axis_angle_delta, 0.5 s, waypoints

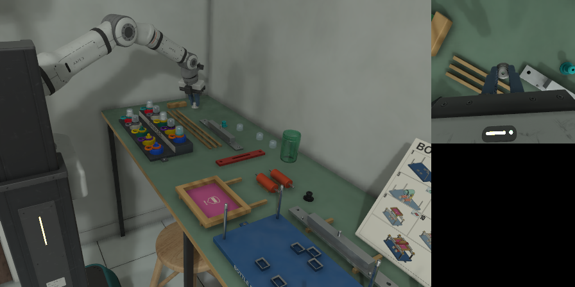R 365 -718 80, 18 -26 -95, -82 -57 0, 19. Base. Camera -986 -26 631, 76 -46 -45, -50 -86 3

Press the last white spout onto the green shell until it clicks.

position: -5.0 15.7 6.1; rotation: 0.01 0.00 -1.00 33.9; gripper: 0.9
